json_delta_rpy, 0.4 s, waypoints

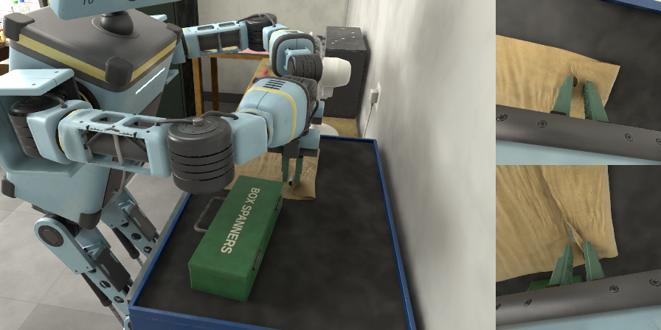R 497 -51 35, 1 0 -100, 100 -4 1, 18. L 502 115 35, 0 1 -100, 100 -5 0, 18. Base. Camera 531 -815 545, -15 83 -53, 98 18 0

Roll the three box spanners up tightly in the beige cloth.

{"right": {"position": {"x": -98.5, "y": 3.2, "z": -6.8}, "rotation": {"roll": 0.0, "pitch": 0.1, "yaw": 0.1}, "grip": 0.28}, "left": {"position": {"x": -136.9, "y": 5.6, "z": -9.6}, "grip": 0.28}, "base": {"forward": 0.2, "left": 0.0, "turn_left": 0.0}}
